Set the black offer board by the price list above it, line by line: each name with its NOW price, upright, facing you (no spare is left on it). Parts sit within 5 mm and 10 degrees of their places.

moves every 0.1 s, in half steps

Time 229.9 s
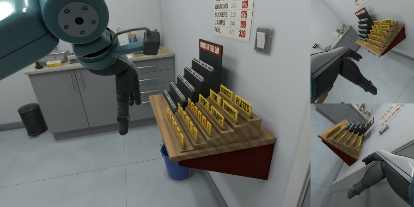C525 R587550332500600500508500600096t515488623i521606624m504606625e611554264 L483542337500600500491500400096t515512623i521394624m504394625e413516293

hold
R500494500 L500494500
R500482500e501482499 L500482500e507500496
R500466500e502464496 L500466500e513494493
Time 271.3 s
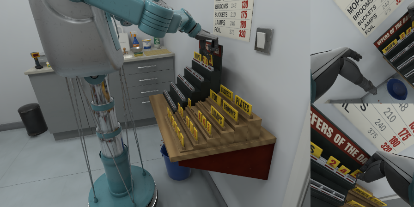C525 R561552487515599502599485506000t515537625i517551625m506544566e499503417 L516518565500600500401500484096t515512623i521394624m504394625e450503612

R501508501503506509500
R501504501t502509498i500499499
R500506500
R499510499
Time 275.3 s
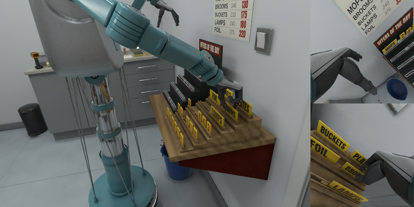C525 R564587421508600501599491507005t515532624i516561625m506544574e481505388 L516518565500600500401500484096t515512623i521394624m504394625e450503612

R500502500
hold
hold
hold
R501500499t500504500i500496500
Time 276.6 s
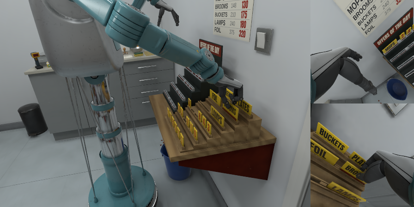C525 R564584421509600501599491506000t515538624i516554625m506544573e481504387 L516518565500600500401500484096t515512623i521394624m504394625e450503612

R498434513i501495498
R493424537m500500497
R489426563m500500497
R484438585m500500497e517488509
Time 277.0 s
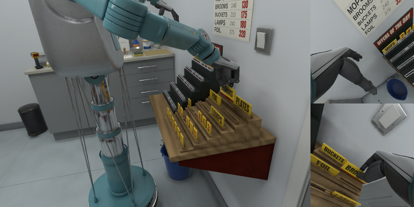C525 R562569431509600501599491506000t515539624i517554625m506544569e481499383 L516518565500600500401500484096t515512623i521394624m504394625e450503612

R481452596e525498523
R479464603m500500497e529508536
R479472606e532516545
R479478608e534520553
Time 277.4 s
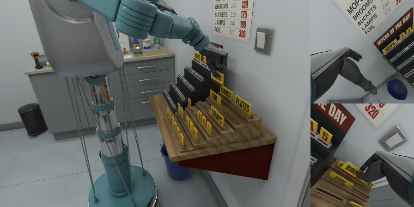C525 R558561453509600501599491506000t515539624i517554625m507544566e486500390 L516518565500600500401500484096t515512623i521394624m504394625e450502612

R478484610e534522562
R479486608e532522569
R479488608e532520574
R478492607e529520580
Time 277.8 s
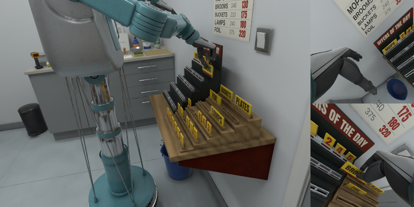C525 R553559476509600501599491506000t515539624i517554625m507544566e493504404 L516518565500600500401500484096t515512623i521394624m504394625e450503612

R478494610e525518587
R478496610e521516591
R478498610e516512595
R478500610e510510598
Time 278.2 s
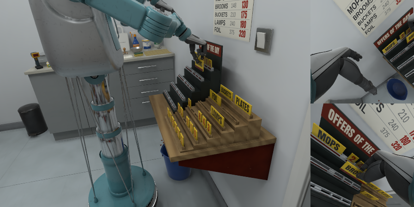C525 R548558499509600500599491506000t515539624i517554625m507544566e498508424 L516518565500600500401500484096t515512623i521394624m504394625e450502612

R478500610e505506601
R478504607e498504602
R478506604e491502600
R481508590e487498590
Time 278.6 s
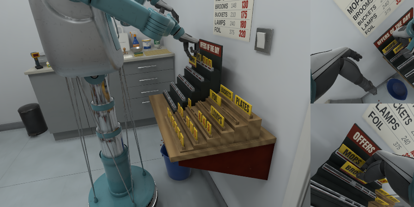C525 R543559521508600500599492507000t515539624i517554625m507544566e498508445 L516518565500600500401500484096t515512623i521394624m504394625e450502612

R484510573e490490573
R490514545e496488545
R497516520e500492520
R500512503
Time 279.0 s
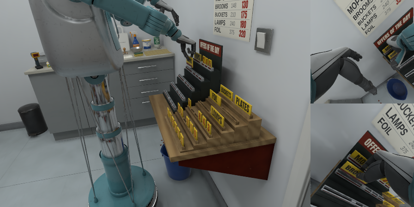C525 R542562530509600500599491506000t515539624i517554625m507544566e496507456 L516518566500600500401500484096t515512623i521394624m504394625e450503612

R500506500
hold
hold
hold
R500508497501500499500
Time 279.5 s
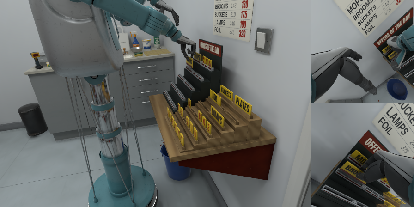C525 R542562530509600501599491507000t515539624i517554625m507544566e496507456 L516518565500600500401500484096t515512623i521394624m504394625e450503612

R499516496
R499518499501500499500
R500516500
R500520500
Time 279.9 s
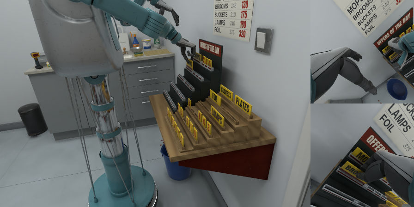C525 R542566529510600501599490506000t515539624i517554625m507544566e495508456 L516518565500600500401500484096t515512623i521394624m504394625e450503612

R500522500
R499520499
R502514496
hold
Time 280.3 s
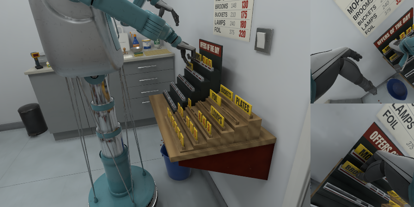C525 R542570529510600501599490506000t516539624i517554625m507544566e494510457 L516518565500600500401500484096t515512623i521394624m504394625e450503612

hold
hold
R500502500t500503499i500497499
R500504500t501500500i500499500
Rt500499500i500501500
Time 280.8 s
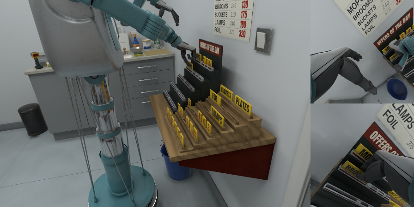C525 R542570529510600502599490506000t516538624i516554625m507544566e494510457 L516518565500600500401500484096t515512623i521394624m504394625e450503612

Rt500498500i500502500
R499498501t500498500i500502500
Rt500497500i500503500
R500494500t500497500i499505500m500500502
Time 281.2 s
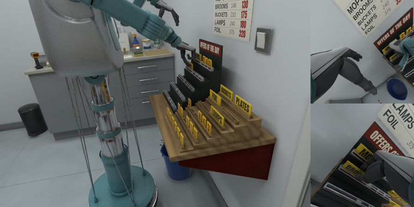C525 R542570529510600502599490506000t516536624i517556625m507544566e494510457 L516518565500600500401500484096t515512623i521394624m504394625e450503612

R500488500t500497500m500500505
R500476500
R501464499m500500505
R500460489m500499503
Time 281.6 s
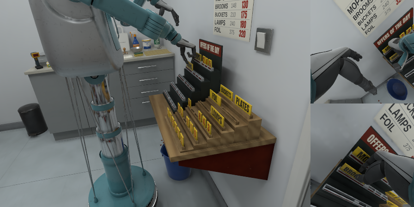C525 R542565529510599502599490506004t516533624i516561625m507544571e495509456 L516518565500600500401500484096t515512623i521394624m504394625e450503612

R496464476m500500502e518486466
R493478446m500500502e518494438
R488494418e513504413
R485508398e505510395
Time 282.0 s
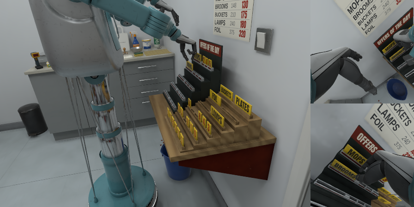C525 R540560519510599502599490507004t516533624i516561625m507543574e498508443 L516518566500600500401500484096t515512623i521394624m504394625e450503612

R484514391e495508391
R484518388e488504389
R484518391
R484520391
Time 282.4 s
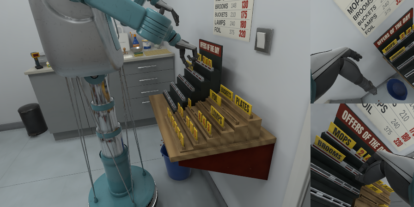C525 R537563495510599502599490507004t516533624i516561625m507543574e496509420 L516518565500600500401500484096t515512623i521394624m504394625e450502612

R484522391
R484524391499500501500e465484403
R484524391e463478406
R486526392e457476411
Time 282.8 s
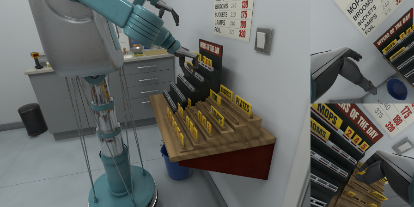C525 R534568472510600501599490507004t516533624i516561625m507543574e489506399 L516518565500600500401500484096t515512623i521394624m504394625e450502612

R486528392
R486530392
R484532394
R484534394499500501500
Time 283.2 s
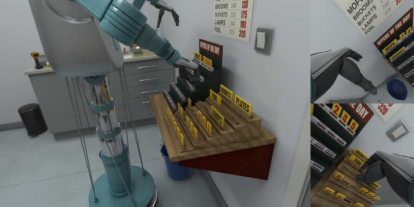C525 R530574449509600501599491507004t516533624i516561625m507543574e478501383 L516518565500600500401500484096t515512623i521394624m504394625e450502612

R484536394
R485540395e457466455
R487544399
R488550406
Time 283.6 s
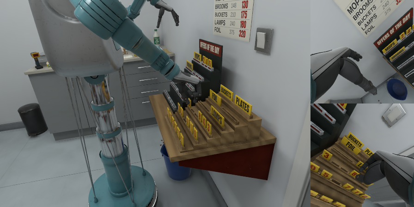C525 R527582427509600501599491507004t516533624i516561625m507543574e468495373 L516518565500600500401500484096t515512623i521394624m504394625e450502612

R486558419
R491562447
R496562473
R500548492
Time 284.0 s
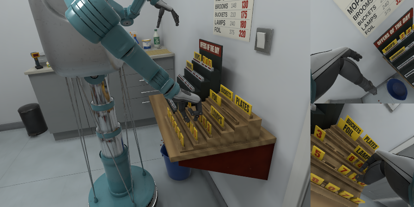C525 R525595415509600501599491507004t516533624i516561625m507543574e465498372 L516518565500600500401500484096t515512623i521394624m504394625e450502612

R500532500
R499516501
R500508500
hold
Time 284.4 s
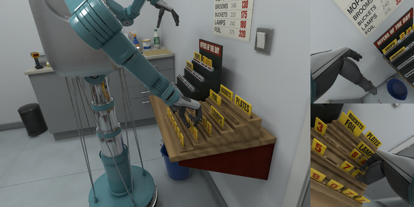C525 R525600414509600501599491507004t516533624i516561625m507543574e465501374 L516518565500600500401500484096t515512623i521394624m504394625e450502612

hold
hold
Rt500504500i501495500
R500502500
Rt499504500i500495500
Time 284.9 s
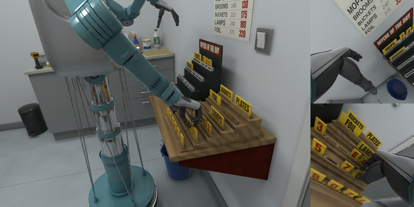C525 R525600415509600501599491507000t516536624i516557626m507543574e465501374 L516518565500600500401500484096t515512623i521394624m504394625e450502612

Rt499504500i500495500
Rt500504500i501495500
R500498500t500502500
R500488500t501503499i501495498m500500499
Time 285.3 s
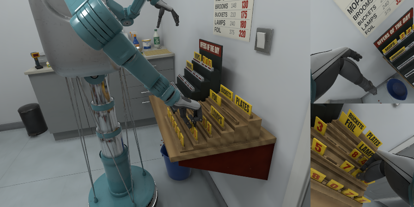C525 R525600415509600501599491507000t515538625i517554626m507543574e465501374 L516518565500600500401500484096t515512623i521394624m504394625e450502612

R500474500t501505498i501493497m500500497
R500452500t501506498
R501434501t501508498i501493498m500500497
R503418511m500500497
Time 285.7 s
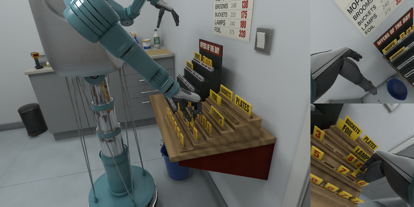C525 R525591415509600501599491507000t515538624i517553626m507543571e464495371 L516518565500600500401500484096t515512623i521394624m504394625e450502612

R507406524m500500497
R510406543e507460490
R513414557m500500497
R517426570
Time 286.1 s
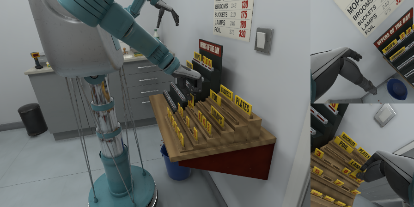C525 R527571423509600501599491506000t515539625i517553626m507543568e465487368 L516518565500600500401500484096t515512623i521394624m504394625e450502612

R518438582
R521450591
R523460597
R525470601
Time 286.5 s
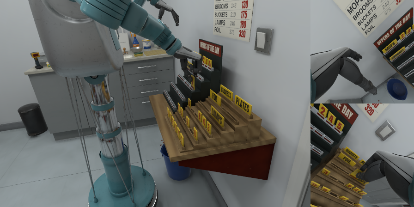C525 R531560442509600501599491507000t515539625i517553626m507543566e474491375 L516518565500600500401500484096t515512623i521394624m504394625e450502612

R523476602e569530569
R523484602e568526577
R523490605e563528584
R523496605e556528590
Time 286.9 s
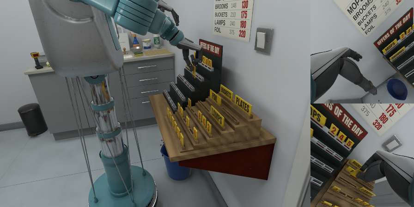C525 R536556464509600501599491507000t515539625i517553626m507543566e488498391 L516518565500600500401500484096t515512623i521394624m504394625e450502612

R523498605e547526593
R524502604e542522596
R522508604e535520597
R520512602e526516600
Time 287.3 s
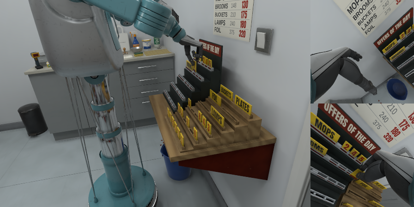C525 R541557486508600500599492507000t515539625i517553626m507543566e498503412 L516518565500600500401500484096t515512623i521394624m504394625e450503612

R522512598e519514598
R519516584e509512585
R514518567e504510568
R509518538
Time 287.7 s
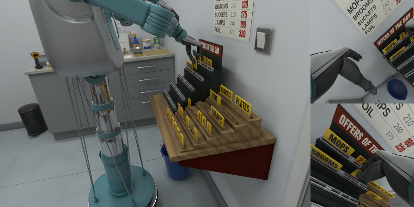C525 R545560504508600500599492507000t515539625i517553626m507543566e500505431 L516518566500600500401500484096t515512623i521394624m504394625e450502612

R504518516
R500514503
hold
R501502499
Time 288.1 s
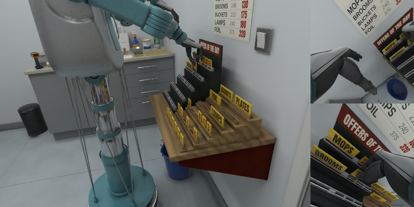C525 R546563506509600500599491507000t515539625i517553626m507543566e500506433 L516518565500600500401500484096t515512623i521394624m504394625e450503612

hold
hold
hold
R499504499
R499510499501502499500
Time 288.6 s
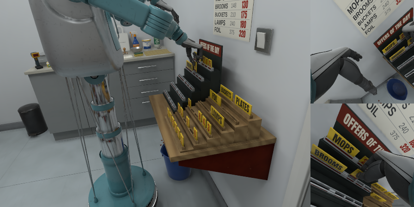C525 R546564506509600501599491507000t515539625i517553626m507543566e500507433 L516518565500600500401500484096t515512623i521394624m504394625e450503612

R499512499
R499514501
R499518501
R500522500
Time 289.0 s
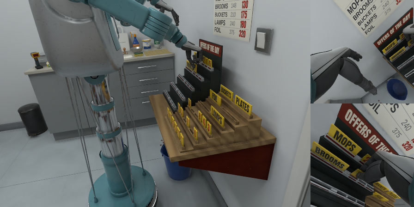C525 R546567506509600501599490506000t515539625i517553626m507543566e499508433 L516518565500600500401500484096t515512623i521394624m504394625e450503612

R500518500
R500512500
R500506500
hold
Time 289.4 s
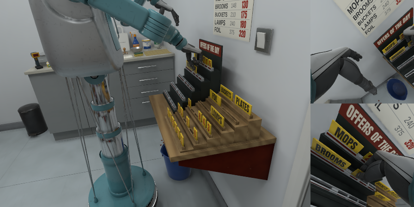C525 R546569506510600501599490506000t515539625i517553626m507543566e498509434 L516518565500600500401500484096t515512623i521394624m504394625e450503612

hold
R500502500t500503499i500496499
Rt501500500i500499500
Rt500499500i500501500
Rt500498500i500501500
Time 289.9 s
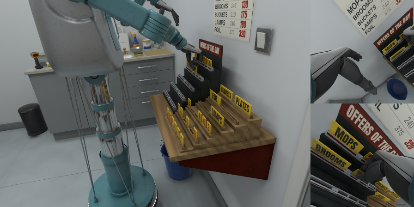C525 R546569506510600501599490506000t515537625i517554626m507543566e498509434 L516518565500600500401500484096t515512623i521394624m504394625e450503612

Rt500498500i500503500
R500498500t500498500i499505500
R500494500t500495499i498514500m500500503
R500488500t500494499i498516499m500500505
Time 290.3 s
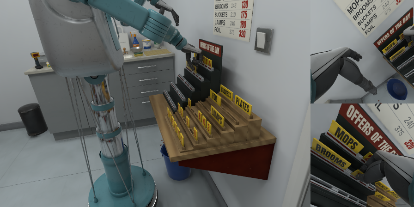C525 R546569506510600501599490506001t515534625i516557627m507543567e498509434 L516518565500600500401500484096t515512623i521394624m504394625e450503612

R500478500t500498499i499506498m500500506
R499468499t500501500i500499499m500500502
R499464490m499500502
R499466476m499500502e509480472
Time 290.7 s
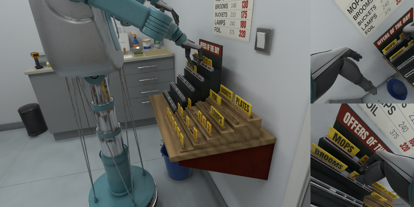C525 R545563505510600501599490506006t515532624i515562625m507543572e499507432 L516518566500600500401500484096t515512623i521394624m504394625e450503612

R500482448e503484448
R496500418e493490423 L500500500
R494508401
R493512394
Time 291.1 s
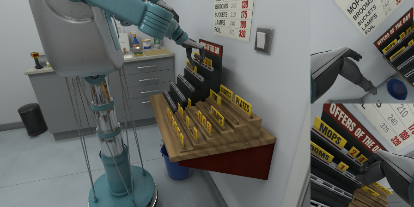C525 R545562490510600501599490506005t515533624i515562625m506543574e498505417 L516518566500600500401500484096t515512623i521394624m504394625e450502612

R494516392
R494516392e467482410
R494518392499500501500
R495520394
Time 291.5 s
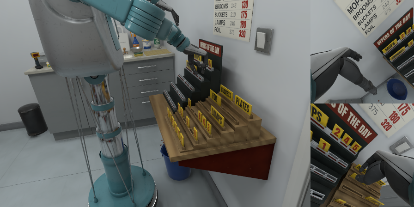C525 R543565467510600501599490506005t515533624i515562625m506543574e490502397 L516518566500600500401500484096t515512623i521394624m504394625e450503612

R494522395
R493524394
R494524392e453468437
R494526395
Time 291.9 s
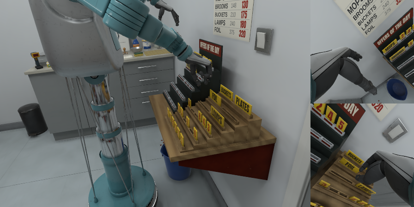C525 R542570444509600501599491506005t515533624i515562625m506543574e480497382 L516518565500600500401500484096t515512623i521394624m504394625e450503612

R495528397
R494534395
R492538397
R494542401
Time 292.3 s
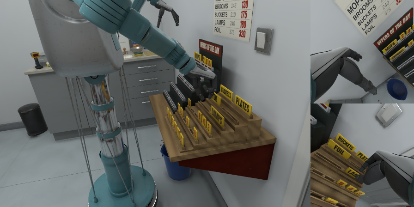C525 R541577422509600501599491506005t515533624i515562625m506543574e471492373 L516518566500600500401500484096t515512623i521394624m504394625e450502612

R495548411
R496554424
R497560450
R498562477499500501500
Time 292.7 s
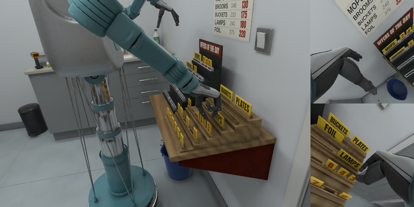C525 R540588406509600501599491506005t515533624i515562625m506543574e467494372 L516518565500600500401500484096t515512623i521394624m504394625e450502612

R500548494
R500530500500500500500
R499516501
hold
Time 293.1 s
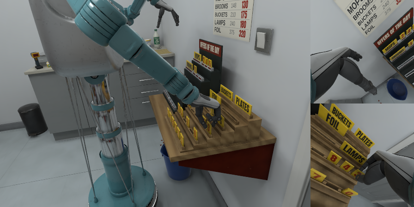C525 R540596406508600501599492506005t515533624i515562625m506543574e468499375 L516518566500600500401500484096t515512623i521394624m504394625e450502612

hold
R503500500
hold
hold
Rt500502500i500499500
